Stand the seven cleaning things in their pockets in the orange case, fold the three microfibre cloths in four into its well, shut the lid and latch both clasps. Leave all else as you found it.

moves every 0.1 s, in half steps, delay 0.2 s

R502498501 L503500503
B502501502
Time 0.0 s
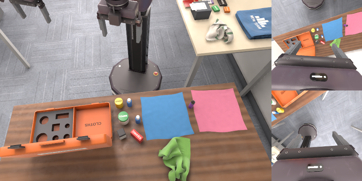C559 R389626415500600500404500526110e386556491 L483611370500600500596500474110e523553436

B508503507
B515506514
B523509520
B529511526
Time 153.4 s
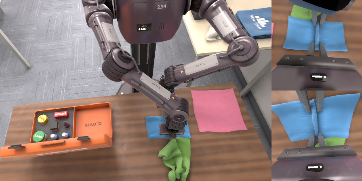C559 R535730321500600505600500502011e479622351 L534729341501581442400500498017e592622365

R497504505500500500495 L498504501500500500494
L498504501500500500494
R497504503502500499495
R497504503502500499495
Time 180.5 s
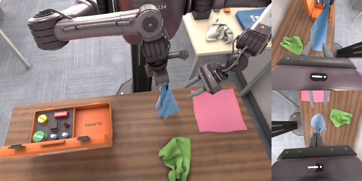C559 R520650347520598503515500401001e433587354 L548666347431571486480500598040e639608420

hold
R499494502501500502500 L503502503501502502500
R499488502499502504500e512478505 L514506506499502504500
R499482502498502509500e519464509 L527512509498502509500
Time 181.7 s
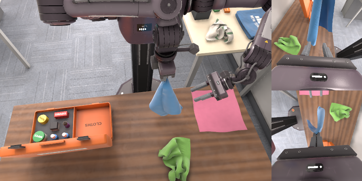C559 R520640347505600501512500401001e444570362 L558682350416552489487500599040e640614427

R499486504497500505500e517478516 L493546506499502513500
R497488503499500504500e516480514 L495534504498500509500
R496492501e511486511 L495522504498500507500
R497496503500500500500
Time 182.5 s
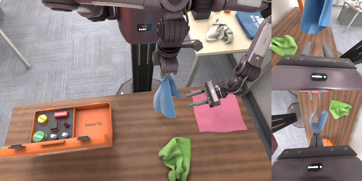C559 R520637348501600500512500401001e447564366 L556693351410542489488500599040e640618421

L499500502
hold
hold
hold
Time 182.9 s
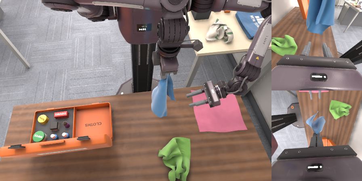C559 R520637348501600500512500401001e447564366 L557694351410542489488500599040e640618421

hold
hold
hold
hold
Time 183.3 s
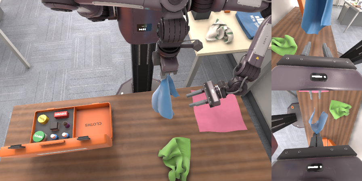C559 R520637348501600500512500401001e447564366 L556694351410542489488500599040e640618421

hold
hold
hold
hold
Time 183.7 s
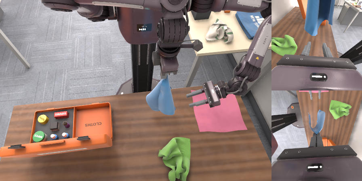C559 R520637348501600500512500401001e447564366 L556694351410542489488500599040e640618421

hold
hold
hold
hold
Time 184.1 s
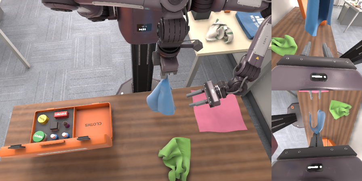C559 R520637348501600500512500401001e447564366 L556694351410542489488500599040e640618421

hold
hold
hold
hold
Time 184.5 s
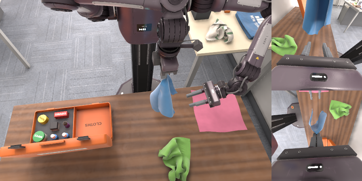C559 R520637348501600500512500401001e447564366 L556694351410542489488500599040e640618421

hold
hold
hold
hold
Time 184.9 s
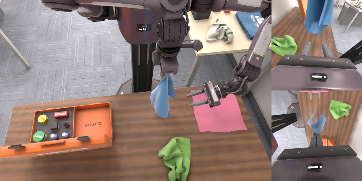C559 R520637348501600500512500401001e447564366 L556694351410542489488500599040e640618421

hold
hold
hold
hold
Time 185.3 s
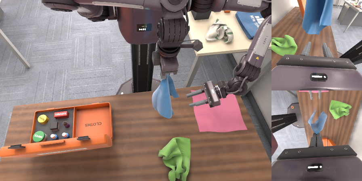C559 R520637348501600500512500401001e447564366 L556694351410542489488500599040e640618421

hold
hold
hold
hold
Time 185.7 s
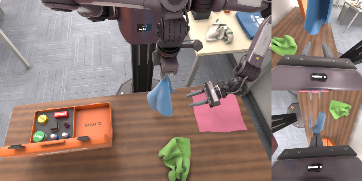C559 R520637348501600500512500401001e447564366 L556694351410542489488500599040e640618421

hold
hold
hold
hold
